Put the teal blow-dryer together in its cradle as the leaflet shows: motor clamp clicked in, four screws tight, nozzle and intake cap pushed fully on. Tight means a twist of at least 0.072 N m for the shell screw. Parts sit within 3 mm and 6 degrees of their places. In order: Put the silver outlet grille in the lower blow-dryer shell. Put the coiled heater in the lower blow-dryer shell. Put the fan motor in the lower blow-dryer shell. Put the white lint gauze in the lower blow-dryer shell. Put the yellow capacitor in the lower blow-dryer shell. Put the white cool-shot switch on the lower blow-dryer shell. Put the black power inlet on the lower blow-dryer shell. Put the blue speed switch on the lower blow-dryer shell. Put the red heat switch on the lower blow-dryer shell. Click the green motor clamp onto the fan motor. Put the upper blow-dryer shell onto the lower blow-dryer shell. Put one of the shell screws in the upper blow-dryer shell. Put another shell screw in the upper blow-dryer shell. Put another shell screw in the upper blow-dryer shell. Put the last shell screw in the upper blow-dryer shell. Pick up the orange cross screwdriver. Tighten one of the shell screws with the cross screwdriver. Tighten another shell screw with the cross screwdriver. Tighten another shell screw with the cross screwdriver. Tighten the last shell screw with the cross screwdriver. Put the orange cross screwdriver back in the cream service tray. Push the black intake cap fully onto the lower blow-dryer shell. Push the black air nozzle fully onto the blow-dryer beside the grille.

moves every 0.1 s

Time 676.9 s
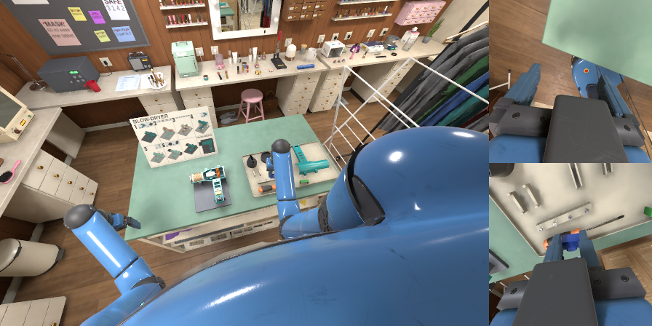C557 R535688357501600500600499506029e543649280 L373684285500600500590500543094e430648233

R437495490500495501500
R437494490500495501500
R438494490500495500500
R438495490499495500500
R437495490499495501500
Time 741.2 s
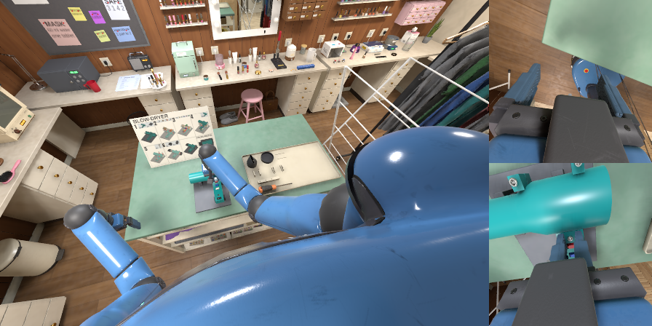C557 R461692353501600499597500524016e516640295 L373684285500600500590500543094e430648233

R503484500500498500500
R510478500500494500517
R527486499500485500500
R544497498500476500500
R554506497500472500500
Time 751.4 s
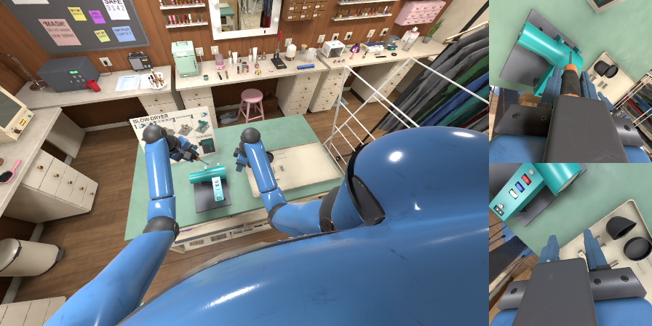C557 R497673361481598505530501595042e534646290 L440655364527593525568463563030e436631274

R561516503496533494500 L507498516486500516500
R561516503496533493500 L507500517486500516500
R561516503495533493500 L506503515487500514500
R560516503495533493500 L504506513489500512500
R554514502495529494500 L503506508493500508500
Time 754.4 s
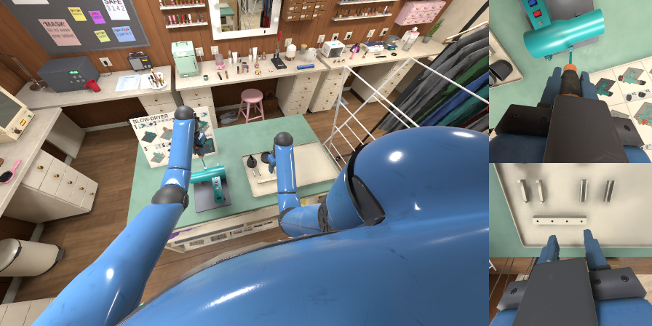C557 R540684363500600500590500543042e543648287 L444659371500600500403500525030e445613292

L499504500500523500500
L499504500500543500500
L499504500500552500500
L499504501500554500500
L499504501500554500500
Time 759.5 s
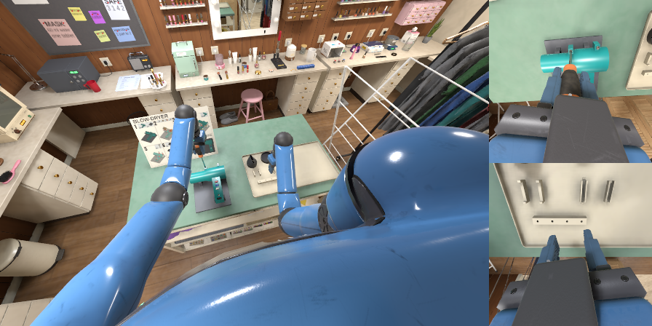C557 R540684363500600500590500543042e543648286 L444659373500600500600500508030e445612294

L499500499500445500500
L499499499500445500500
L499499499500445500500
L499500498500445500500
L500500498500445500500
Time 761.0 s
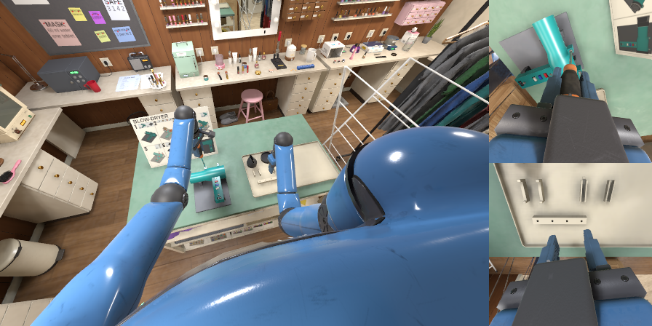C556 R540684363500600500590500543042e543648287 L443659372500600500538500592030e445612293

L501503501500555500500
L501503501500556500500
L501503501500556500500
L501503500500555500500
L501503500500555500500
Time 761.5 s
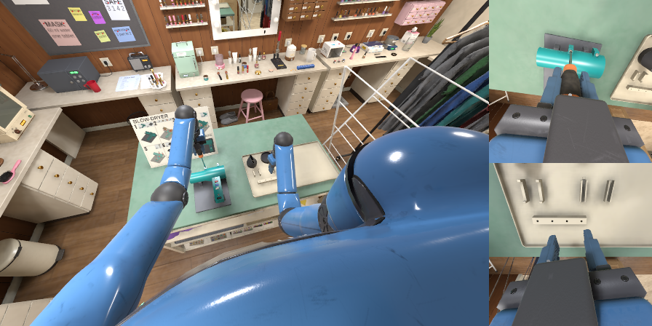C557 R540684363500600500590500543042e543648287 L444659373500600500599500513030e445612294

L501503500500555500500
L502503500500556500500
L502503499500556500500
L501503499500555500500
L501503499500555500500
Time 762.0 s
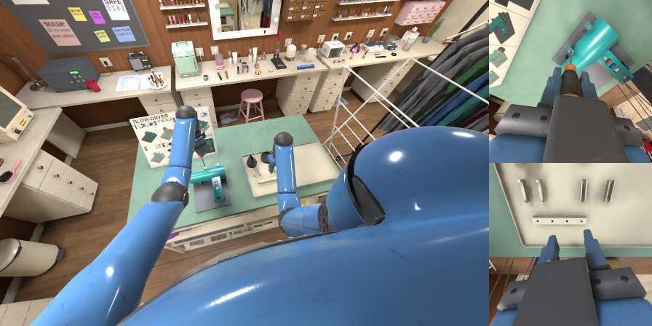C557 R540684363500600500590500543042e543648287 L445659373500600500561500421030e445612294

L501503499500555500500
L501503498500555500500
L501503498500556500500
L500503498500556500500
L500503498500555500500
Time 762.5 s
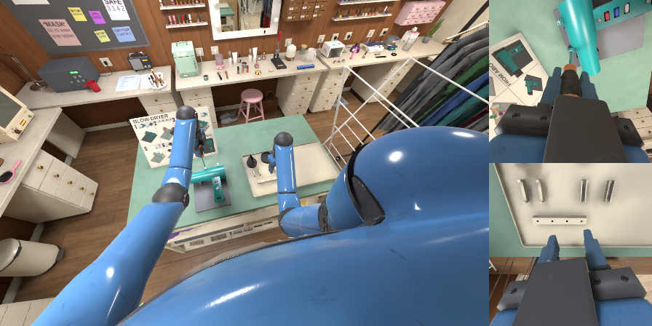C557 R540684363500600500590500543042e543648287 L445659372500600500453500412030e445613293

L499503498500555500500
L499503498500556500500
L499503499500552500500
L499503499500532500500
L500503500500511500500
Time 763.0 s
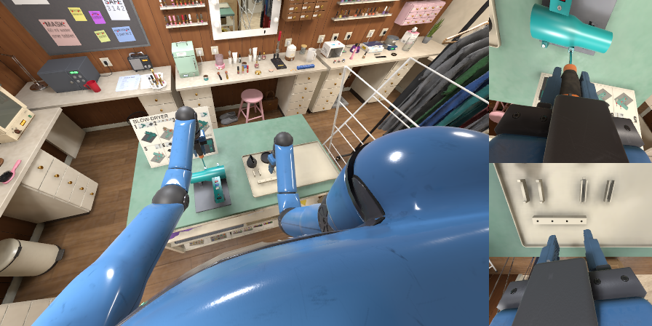C557 R540684363500600500590500543042e543648287 L445659372500600500404500471030e445614293

L500503500500503500500
hold
hold
L500500500500497500500
L500498500500490500500
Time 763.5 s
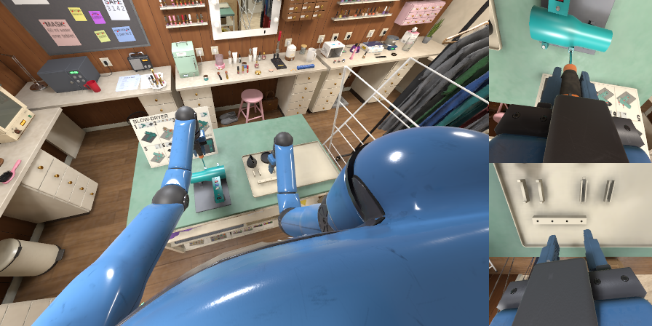C557 R540684363500600500590500543042e543648287 L445659371500600500404500471030e445614292

L501498501500473500500
L501498501500455500500
L501498501501447500500
L501498501501445500500
L501498501500445500500
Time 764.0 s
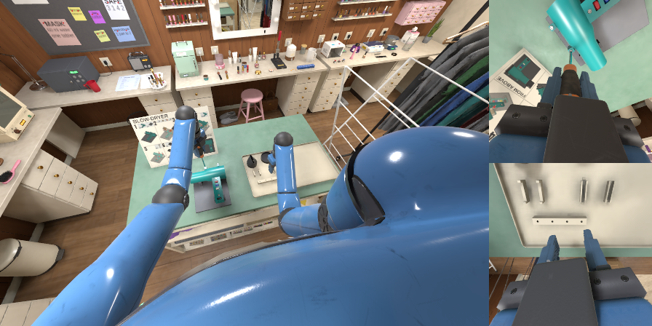C557 R540684363500600500590500543042e543648286 L445659372500600500456500410030e445613293

L500499502500445500500
L500500502500445500500
L499500501500446500500
L499500501500446500500
L499500500500445500500
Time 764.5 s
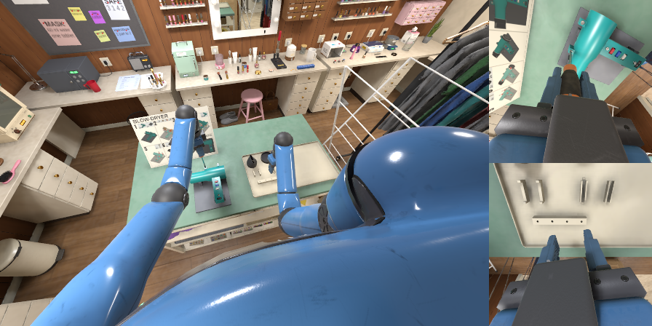C557 R540684363500600500590500543042e543648286 L445659373500600500556500417030e445612293

L499500500500445500500
L498500500500445500500
L498499500500445500500
L498499500500445500500
L499500499500445500500
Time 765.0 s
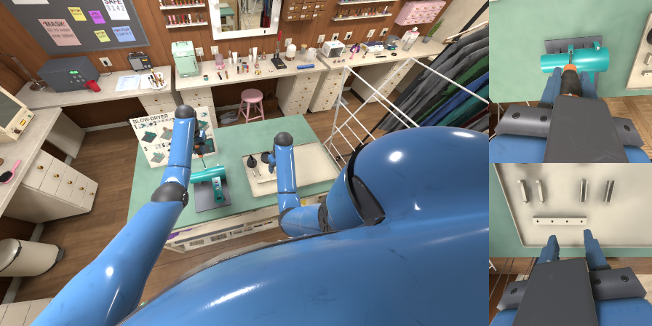C557 R540684363500600500590500543042e543648286 L444658373500600500598500519030e445612293

L499500499500446500500
L499500499500445500500
L499499498500445500500
L499499498500445500500
L500500499500445500500
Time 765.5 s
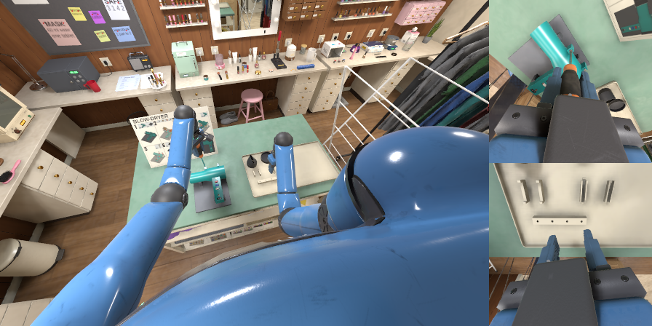C557 R540684363500600500590500543042e543648286 L443659372500600500542500591030e445612293

L500500499500446500500
L500500498500447500500
L500502498501452501500
L501503499500464501500
L500504500500500500500
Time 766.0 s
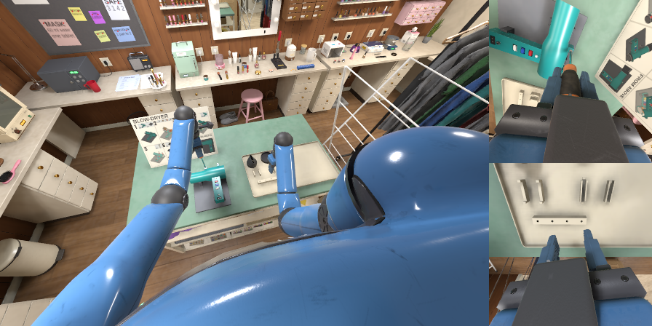C557 R540684363500600500590500543042e543648287 L444659372500600500454500589030e445613293

L499504501500536500500
L499504501500552500500
L499504502500555500500
L500504502500555500500
L500504502500556500500
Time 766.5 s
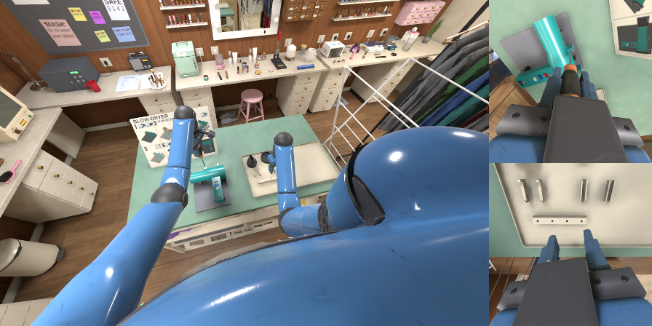C556 R540684363500600500590500543042e543648287 L443659372500600500538500593030e445612293

L501504501500556500500
L501503501500555500500
L501503501500555500500
L501503501500555500500
L501503500500556500500
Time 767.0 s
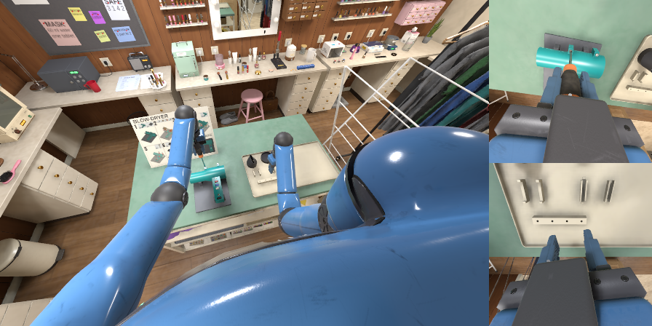C557 R540684363500600500590500543042e543648287 L444659373500600500599500514030e445612294

L502503500500556500500
L502503500500555500500
L501503500500555500500
L501503499500555500500
L501503499500555500500
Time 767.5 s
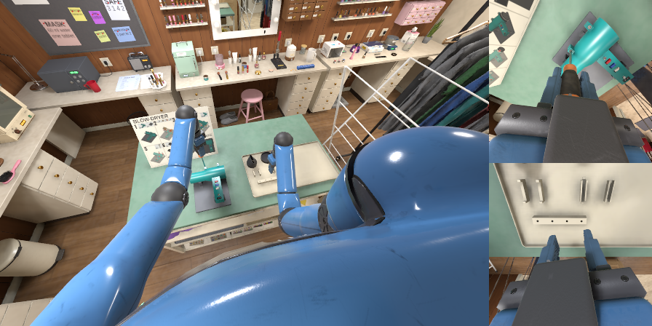C557 R540684363500600500590500543042e543648287 L445659373500600500561500421030e445612294

L501503499500556500500
L501503498500556500500
L501503498500555500500
L500503498500555500500
L500503498500556500500
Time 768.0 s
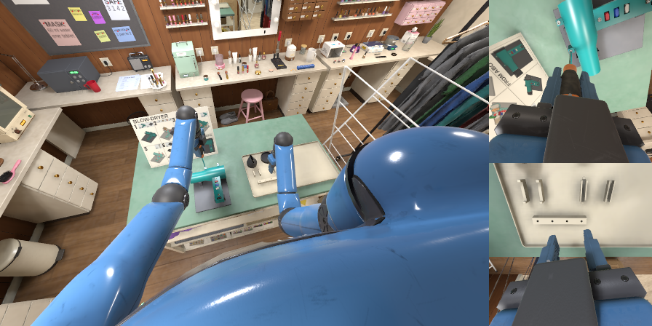C557 R540684363500600500590500543042e543648287 L445659372500600500453500412030e445613293

L499503498500556500500
L499503499500555500500
L499503499500551500500
L499503499500532500500
L500503500500512500500
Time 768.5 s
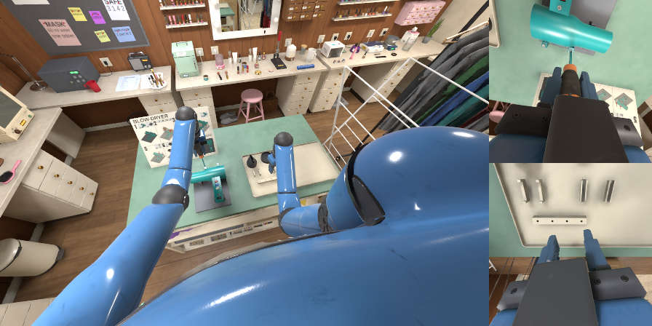C557 R540684363500600500590500543042e543648287 L445659372500600500404500472030e445614293

L500503500
hold
L500502500500500500500
L500500500500497500500
L500498500500491500500
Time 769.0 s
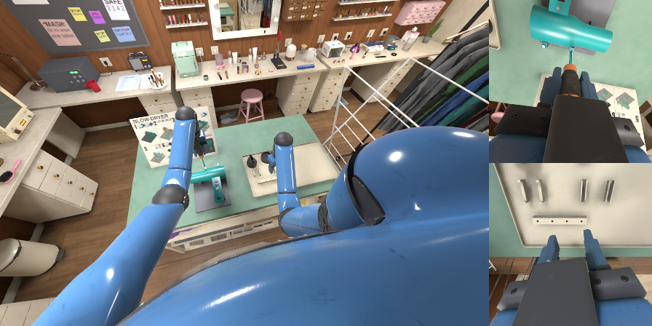C557 R540684363500600500590500543042e543648286 L445659371500600500405500469030e445614292

L501497501500473500500
L501498501500455500500
L501498501501447500500
L501499501501445501500
L501499501500445500500
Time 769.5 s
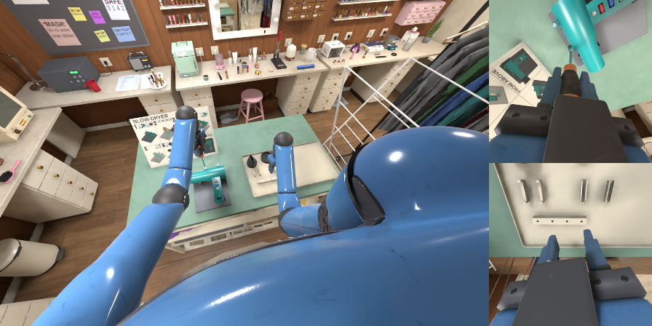C557 R540684363500600500590500543042e543648287 L445659372499600501465500406030e446613293

L500500501500446500500
L499500502500446500500
L500499501500445500500
L499499501500445500500
L499500500500445500500
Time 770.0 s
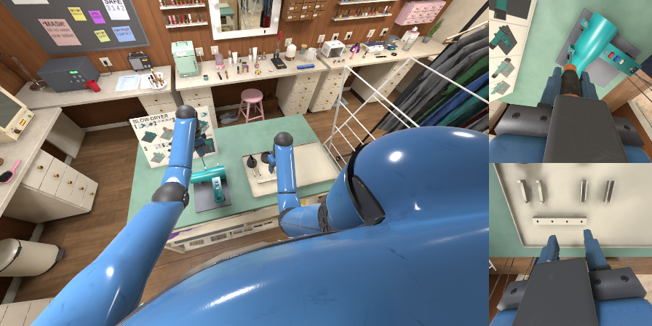C557 R540684363500600500590500543042e543648286 L445659373499600500564500423030e446612293

L499500500500445500500
L499500500500445500500
L498499500500445500500
L498499500500445500500
L499499499500446500500
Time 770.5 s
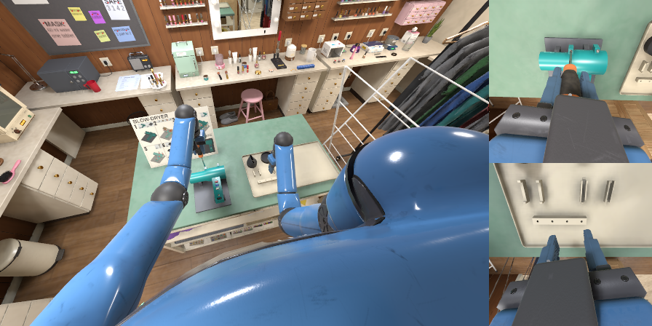C557 R540684363500600500590500543042e543648286 L444659373500600500596501529030e445612294

L499499499501446500500
L499500498501445500500
L499500498500445500500
L499500498500445500500
L499499499500445500500
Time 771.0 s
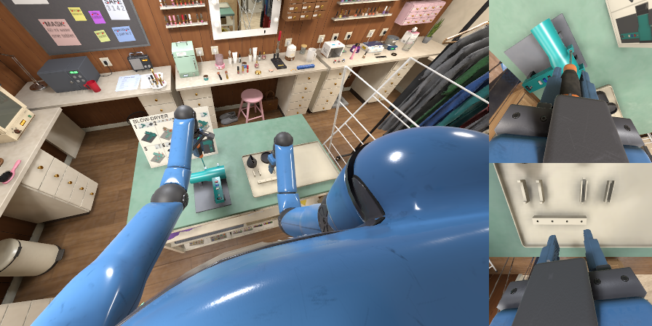C557 R540684363500600500590500543042e543648286 L444659372500600500532500595030e445613293

L500499499500445500500
L500500498500447500500
L501502498500453500500
L501504499500464500500
L500503500500500501500
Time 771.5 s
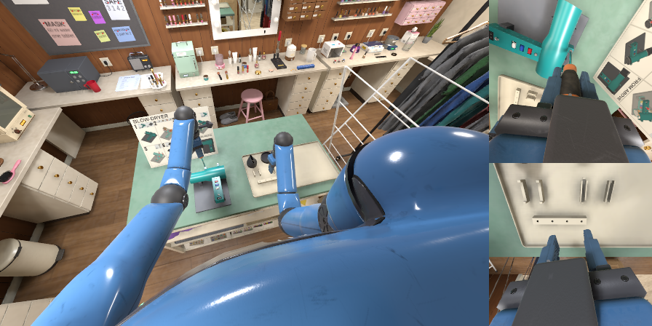C557 R540684363500600500590500543042e543648287 L444659372500600500454500589030e445613293

L499502500500536500500
L499502501500552500500
L499503502500555500500
L500502502500556500500
L500502501500556500500
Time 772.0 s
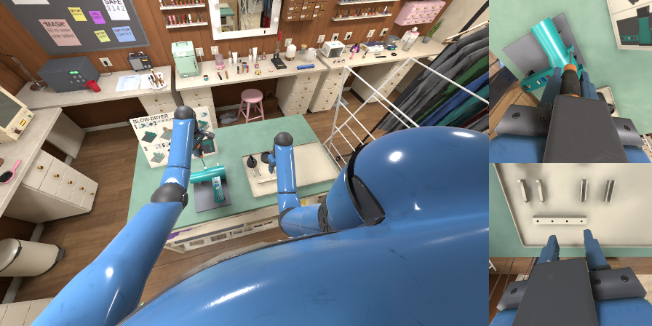C557 R540684363500600500590500543042e543648287 L443659372500600500548500588030e445612293

L501502501500555500500
L501502501500555500500
L501502501500556500500
L501502501500556500500
L501502500500555500500
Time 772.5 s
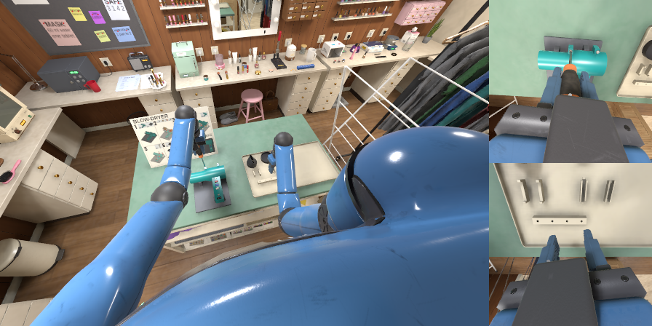C557 R540684363500600500590500543042e543648287 L444659373500600500600500503030e445612294

L502502500500555500500
L502502500500556500500
L502502499500556500500
L501502499500555500500
L501502499500555500500
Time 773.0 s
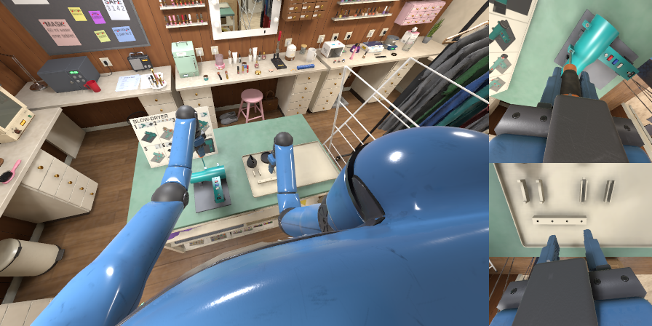C557 R540684363500600500590500543042e543648287 L445659373500600500553500415030e445612294

L501502498500556500500
L501502498500556500500
L501502498500556500500
L500502498500555500500
L500502498500555500500
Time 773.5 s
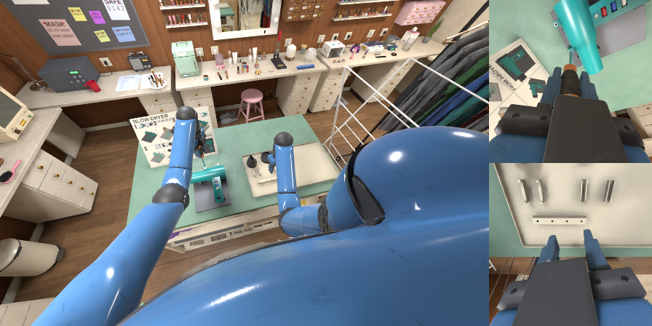C557 R540684363500600500590500543042e543648287 L445659372500600500453500412030e446613293

L499502498500556500500
L499502499500556500500
L499502499500552500500
L500502499500532500500
L500502500500512500500
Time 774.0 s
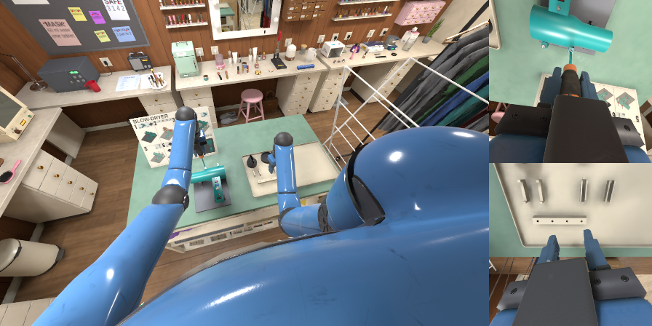C557 R540684363500600500590500543042e543648287 L445659371500600500404500472030e445614292

hold
hold
L500499500500497500500
L500497500500491500500
L501497500500473500500
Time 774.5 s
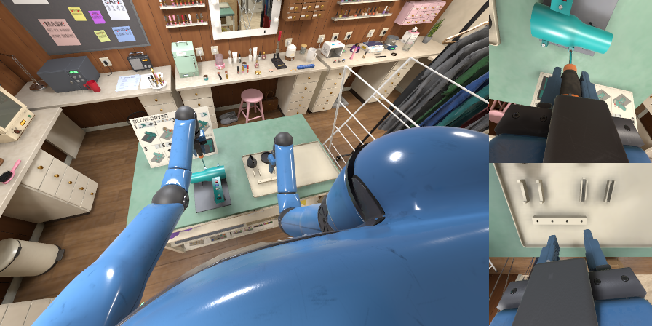C557 R540684363500600500590500543042e543648286 L445659371500600500408500461030e445613292

L501498501500454500500
L501499501500447500500
L501499501500446500500
L501499501500445500500
L500499501500445500500
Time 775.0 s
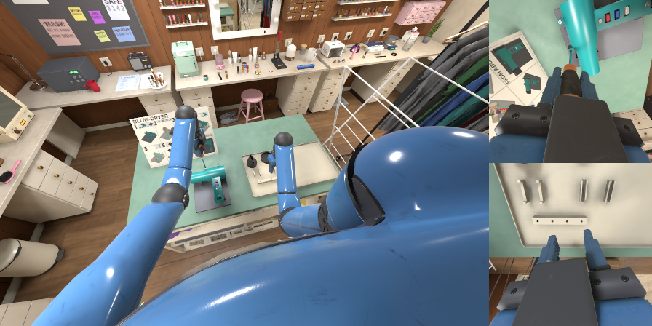C557 R540684363500600500590500543042e543648286 L445659372500600500486500401030e445613293

L500500501500446500500
L499500501500445500500
L499499501500445500500
L499499501500445500500
L499500500500445500500
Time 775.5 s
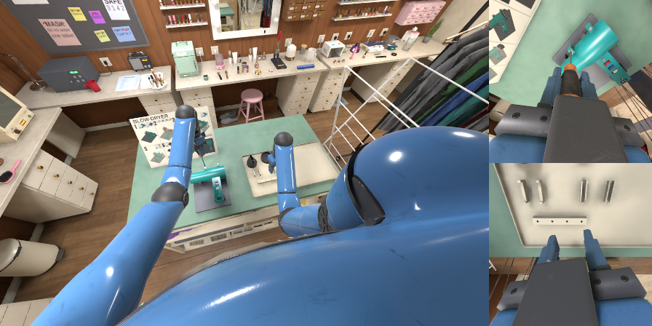C557 R540684363500600500590500543042e543648286 L445659373500600500579500439030e445612293

L499500500500445500500
L498500500500445500500
L498499499500446500500
L499499499500445500500
L499500499500445500500
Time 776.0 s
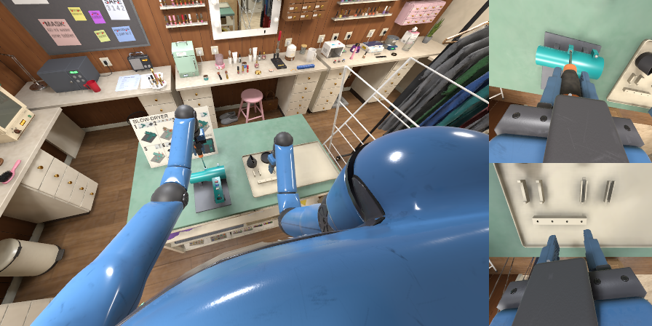C557 R540684363500600500590500543042e543648286 L444659373500600500592500539030e445612293

L499500499500445500500
L499499498500445500500
L499499498500445500500
L500500498500445500500
L500500498500446500500
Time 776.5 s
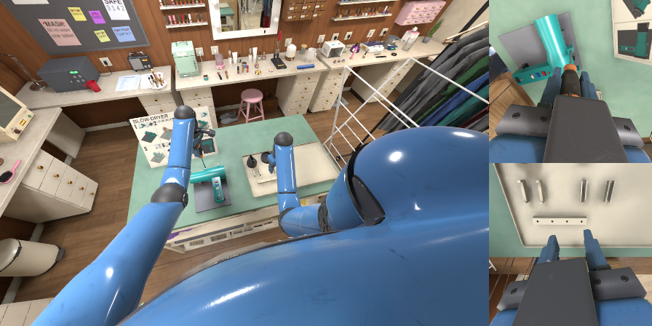C557 R540684363500600500590500543042e543648286 L444659372500600500511500599030e445613293

L500499498500447500500
L501501499501452500500
L501504499501464500500
L500503500500500500500
L499502501500537500500
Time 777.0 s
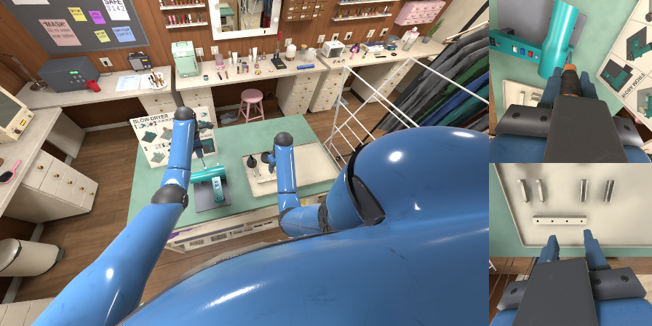C556 R540684363500600500590500543042e543648287 L444659372500600500468500595030e445613293

L499502501500552500500
L499502501500555500500
L500502502500555500500
L500502502500555500500
L501502501500556500500
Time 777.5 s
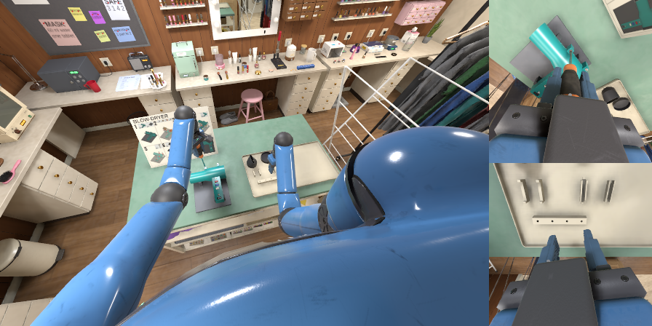C557 R540684363500600500590500543042e543648287 L443659373500600500565500576030e445612293

L501502501500556500500
L501502501500555500500
L501502501500555500500
L501502500500556500500
L501502500500556500500
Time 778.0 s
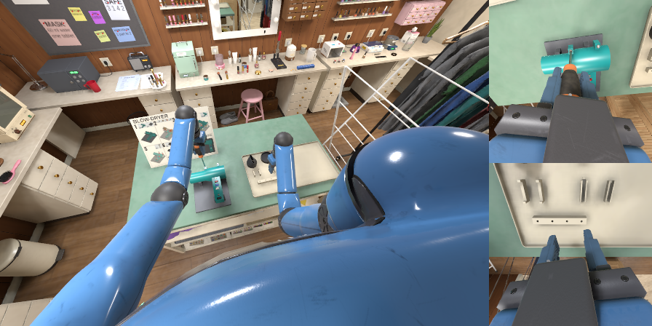C557 R540684363500600500590500543042e543648287 L444659373500600500596500472030e445612294

L502502500500555500500
L502502499500555500500
L501502499501555500500
L501502499500556500500
L501502499500556500500
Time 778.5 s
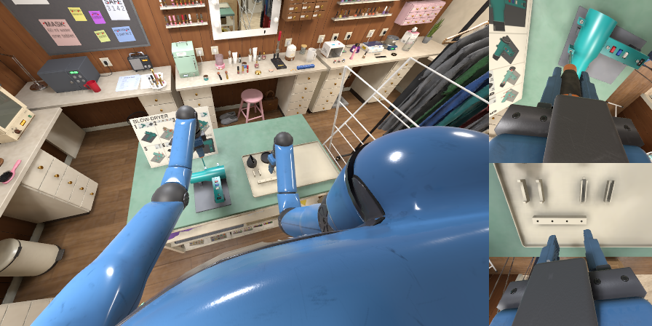C557 R540684363500600500590500543042e543648287 L445659373500600500534500406030e445612294

L501502498500555500500
L501502498500555500500
L500502498500556500500
L500502498500556500500
L499502498500555500500
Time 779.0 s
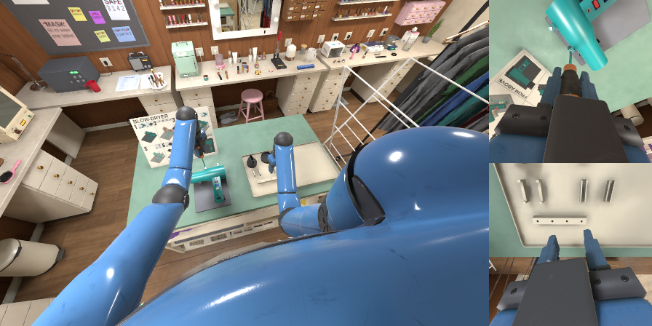C557 R540684363500600500590500543042e543648287 L445660372499600500436500423030e446613293

L499502499500555500500
L499502499500552500500
L499502499500533500500
hold
hold
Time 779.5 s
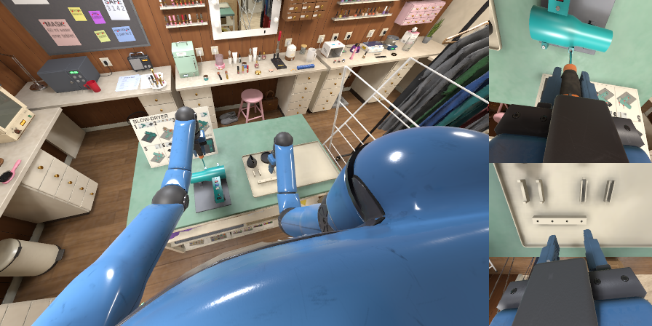C557 R540684363500600500590500543042e543648287 L445660371500600500404500472030e445614292

hold
L500499500500498500500
L500497500500492500500
L501497501500475500500
L501498501500458500500
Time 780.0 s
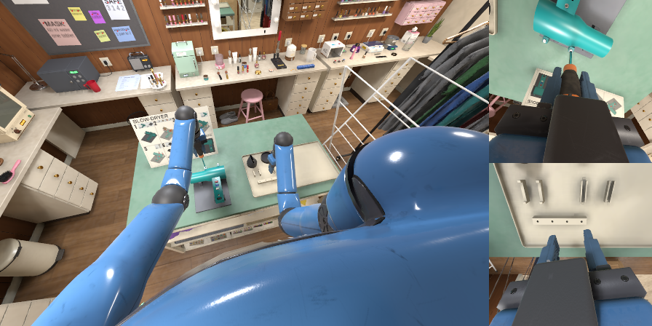C557 R540684363500600500590500543042e543648286 L445659371500600500416500447030e445613292

L501499500500452500500
L501499500500451500500
L501499501500450500500
L501499502500450500500
L500499502500450500500
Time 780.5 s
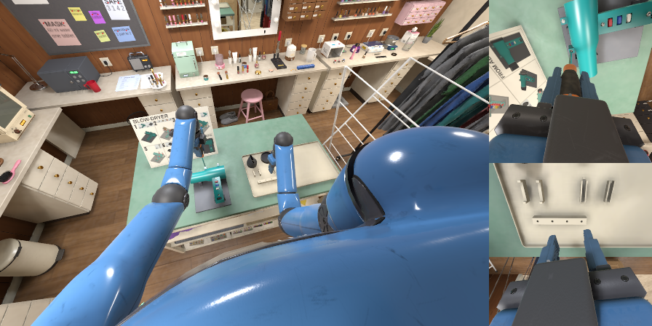C557 R540684363500600500590500543042e543648286 L445659372500600500495500400030e446613293

L499499501500450500500
L499500500500450500500
L499500500500450500500
L499499500500450500500
L499499500500450500500
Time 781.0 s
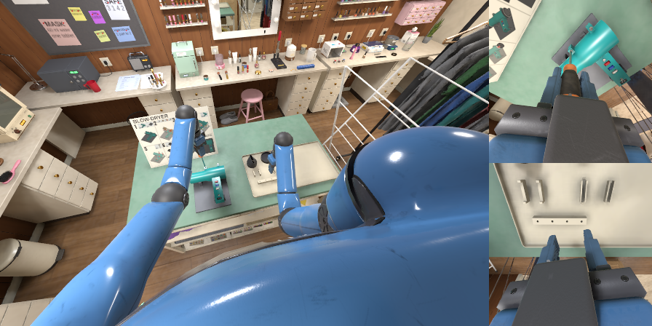C557 R540684363500600500590500543042e543648286 L445659373500600501579501439030e445612293

L499500500500450500500
L499500500500450500500
L498499500500451500500
L498499499500451500500
L499502499500455499500
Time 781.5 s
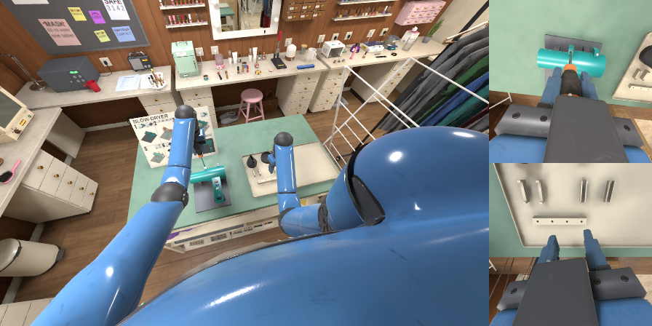C557 R540684363500600500590500543042e543648286 L444659373500600500593500536030e445612293

L500504499500465499500
L500503500500499500500
L501502500500533500500
L501502501500547500500
L501502501500550500500
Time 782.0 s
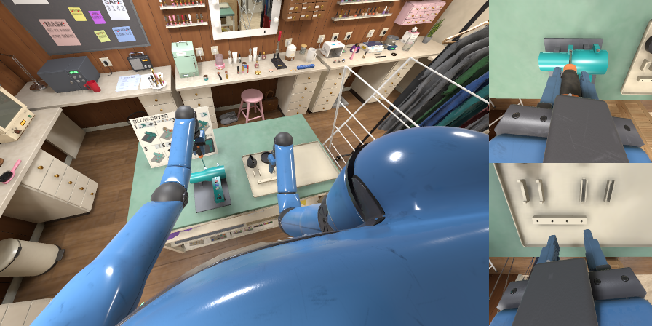C557 R540684363500600500590500543042e543648287 L444660373500600500600500497030e445612294

L501502500500550500500
L502502499501550500500
L502502499501551500500
L501502499500551500500
L501502500500550500500
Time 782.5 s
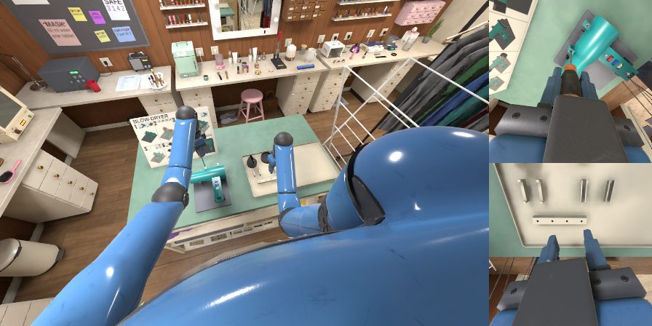C557 R540684363500600500590500543042e543648287 L445660373500600500555500417030e445612294

L501502499500546500500
L501501499500529500500
L500501500500511500500
hold
hold
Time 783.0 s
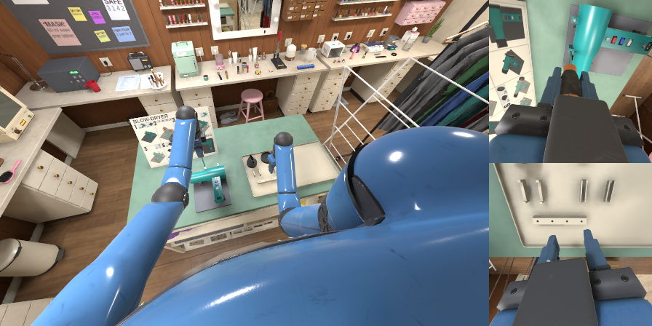C557 R540684363500600500590500543042e543648287 L445660372500600500523500403030e445612293

L501501499500520500500
L501501499500540500500
L501502499500547500500
L500502498500548500500
L500501498500548500500
